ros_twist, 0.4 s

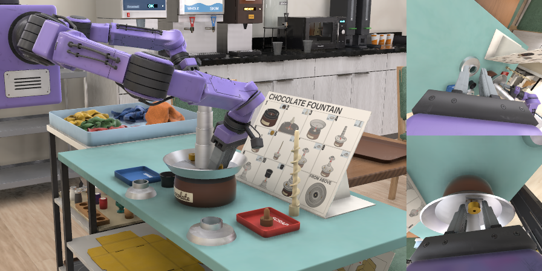R 495 -327 115, -14 39 -91, -94 -34 0, 36. L 684 110 229, 9 -53 -84, 15 -83 54, 26. Base. Camera -310 -1543 537, 51 83 -23, 85 -53 0

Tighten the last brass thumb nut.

right_twist: {linear: {x: 0.004, y: 0.003, z: -0.002}, angular: {x: 0.00, y: 0.00, z: 1.34}}
right_gripper: {position: 0.017}
left_twist: {linear: {x: 0.000, y: 0.000, z: 0.000}, angular: {x: 0.00, y: 0.00, z: 0.00}}
left_gripper: {position: 0.026}
cmd_vel: {linear: {x: 0.000, y: 0.000}, angular: {z: 0.000}}
